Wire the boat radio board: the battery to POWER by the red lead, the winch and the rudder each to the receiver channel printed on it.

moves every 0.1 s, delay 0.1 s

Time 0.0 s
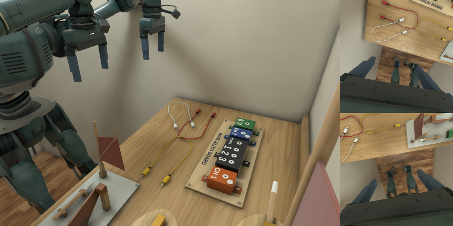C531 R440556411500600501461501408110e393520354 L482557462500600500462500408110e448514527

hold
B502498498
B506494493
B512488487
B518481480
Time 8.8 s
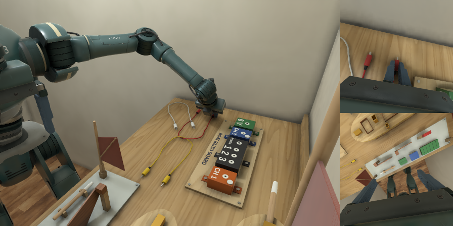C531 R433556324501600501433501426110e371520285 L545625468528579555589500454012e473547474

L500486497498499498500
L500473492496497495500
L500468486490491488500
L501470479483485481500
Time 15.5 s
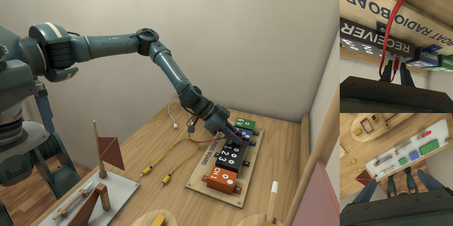C531 R433556324501600501433501426110e371520285 L556612405576561478528500596022e474547472

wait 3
L499499500
L496497502
L488490508
L481485516500498501500
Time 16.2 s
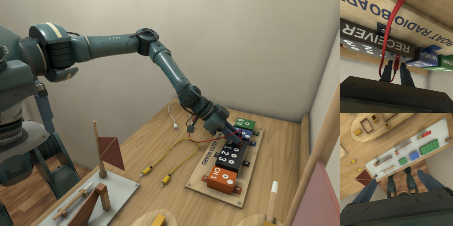C531 R433556324501600501433501426110e371520285 L555612405576561478528500596022e474547472

L476484528499489505500
L474487538498479509510
L476493543498473511500
L480497543498470510500
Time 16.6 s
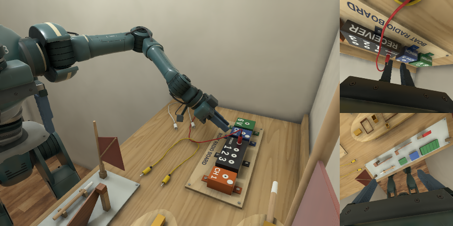C531 R433556324501600501433501426110e371520285 L545606416574566489512503599025e467547483

L483500543499468509500
L483502544499466507500
L483502544500466505500
L484503545502467504500
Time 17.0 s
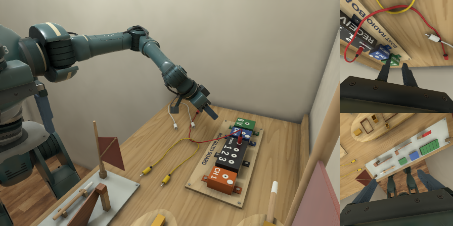C531 R433556324501600501433501426110e371520285 L536605435563575520465505594032e463547486

L485504544503467502500
L485506543504467500500
L485512543505469498500
L487518540505473497500
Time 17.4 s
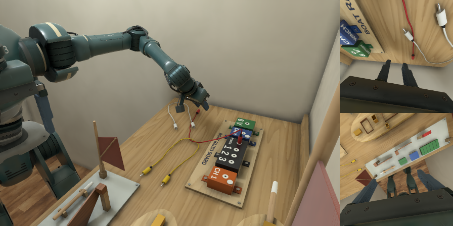C531 R433556324501600501433501426110e371520285 L529607454543576549424500565032e463547486

L493520529503483498500
L498518517502493499500
L499512508501498500500
L500506502
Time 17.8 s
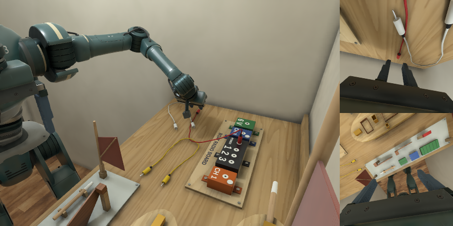C531 R433556324501600501433501426110e371520285 L525615467530572563410500543032e464548486

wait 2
L500500500
hold
L500500501500500500494
L502502504
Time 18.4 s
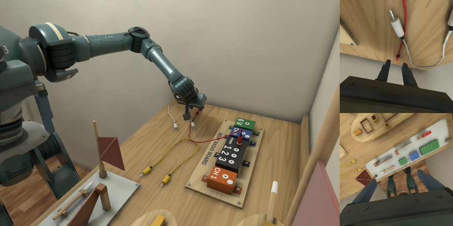C531 R433556324501600501433501426110e371520285 L525616468529572563409500542032e464548485

L503504509500499500500
L505509515500497500500
L506515518500495500500
L505517515
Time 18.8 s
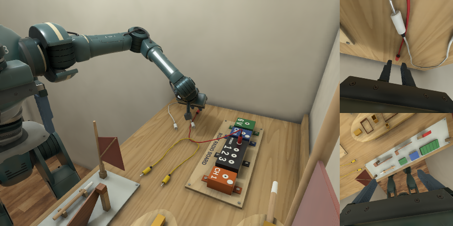C531 R433556324501600501433501426110e371520285 L526618471528572564409500540026e464548486

L503516509499498500500
L501511504
L500506501500500500500
hold
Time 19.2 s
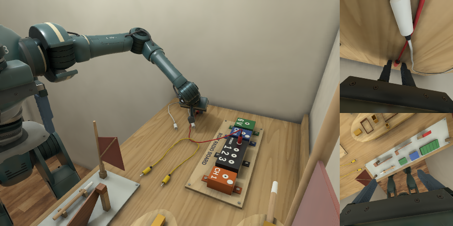C531 R433556324501600501433501426110e371520285 L528625476525572564407500537026e465549484

hold
L500501500500500500475
hold
hold
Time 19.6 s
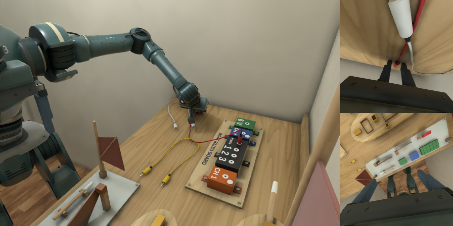C531 R433556324501600501433501426110e371520285 L528625476526572565407500537024e465549484

hold
hold
hold
L501500500
L501498500
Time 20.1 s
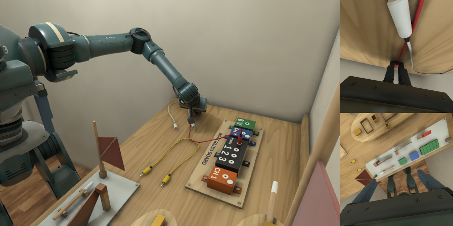C531 R433556324501600501433501426110e371520285 L528625476526572565407500537012e465549484

L502489498500503502500
L504477496501508505500
L506472494503517510500
L509475492506527516500
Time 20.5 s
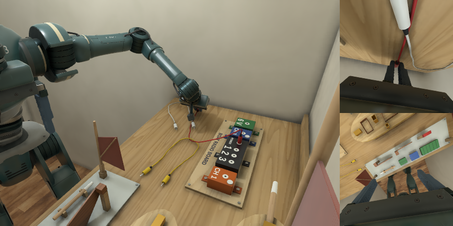C531 R433556324501600501433501426110e371520285 L529620475527573563409496542012e464548486

L511481490507534519500
L511485490508536520500
L511487490510537519500
L512488488511538518500
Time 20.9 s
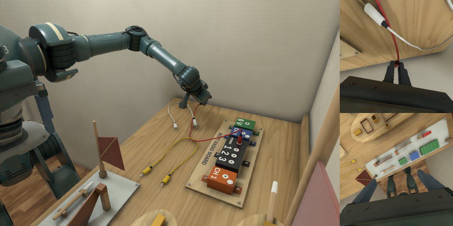C531 R433556324501600501433501426110e371520285 L533611471534575556443470576012e461547489

L513490487512539517500
L513491488512538516500
L513492488513538515500
L513493488514538514500
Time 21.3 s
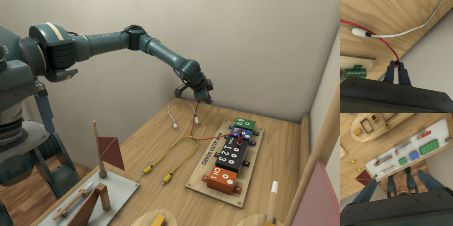C531 R433556324501600501433501426110e371520285 L538606466544577546502448586012e460547489

L513493487515539512500
L513493486515539511500
L513494487516539510500
L514494487517538509500
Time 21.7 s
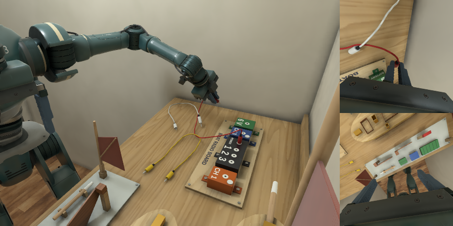C531 R433556324501600501433501426110e371520285 L544603461552578535556438555012e460546489

L514495486518538507500
L514495486519538506500
L514494486520538505500
L514494486520538504500
